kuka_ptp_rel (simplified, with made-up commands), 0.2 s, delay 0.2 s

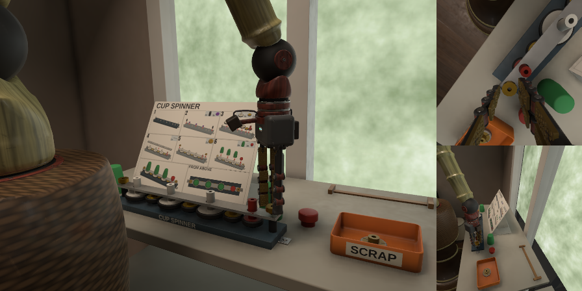R joints 54 12 42 100 0 26 6, 308 -385 87, 0 0 -100, 87 49 0, 36. Torso joints 253. Camera -302 -488 338, 92 33 -21, 33 -94 -4

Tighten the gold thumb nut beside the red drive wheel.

PTP_REL {A1 -0.02, A2 -0.10, A3 0.06, A4 0.08, A5 0.02, A6 -0.06, A7 -25.37}
